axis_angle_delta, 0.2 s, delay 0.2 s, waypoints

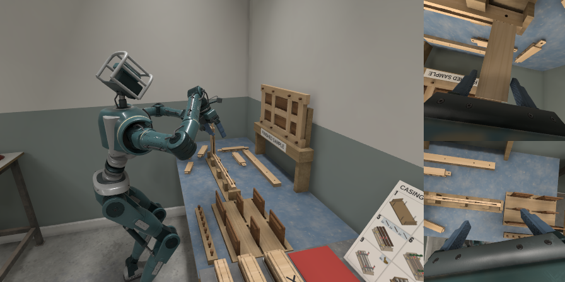R 387 -333 351, 41 -11 -91, 5 -99 14, 110. L 567 75 220, 76 -21 -62, 27 96 0, 74. Base. Camera -124 -1293 692, 43 84 -33, 89 -46 -3

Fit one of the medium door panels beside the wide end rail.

right position: -0.1 -0.1 0.0
left position: 0.0 0.0 0.1; rotation: -0.33 0.07 0.94 0.7
base: 0.1 0.0 0.0
